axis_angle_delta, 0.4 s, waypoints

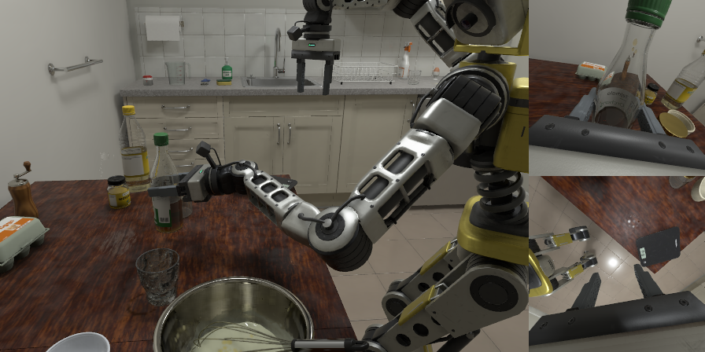R 409 54 1120, 1 0 -100, 100 4 1, 60. L 620 395 920, 90 40 -17, 40 -92 0, 64. Camera -11 911 1261, 51 -77 -38, -83 -56 1

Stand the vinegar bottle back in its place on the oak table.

right position: 0.0 0.0 0.0; rotation: -0.90 0.39 0.20 0.3
left position: 4.5 7.8 -0.8; rotation: 0.04 -0.01 1.00 10.6; gripper: 5.4
